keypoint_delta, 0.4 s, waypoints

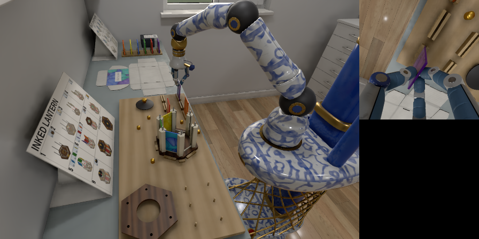R 9 518 926, 2 100 1, -97 2 -22, 6, tips 0 -13 147, 8 5 147, -8 5 147. Base. Camera 639, 2 64 77, 100 -3 0

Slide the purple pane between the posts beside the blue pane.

R500491500495501499504501501t500519491i479488485m519488486 B500500500
